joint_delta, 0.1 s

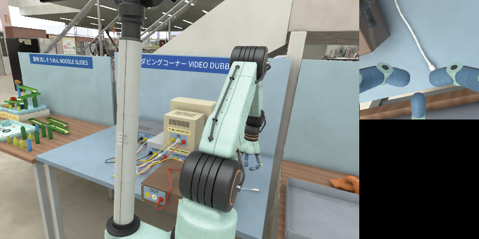R joints 3 34 99 1 42 42, 503 -27 116, -1 1 -100, 69 -72 -1, 25, tips 0 -20 132, 18 11 132, -18 10 132. Torso joints 295. Base. Camera -453 -115 622, 87 40 -29, 43 -90 4

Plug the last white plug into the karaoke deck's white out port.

R539561468499466518500t500500499i500500500m500500500 B500500500
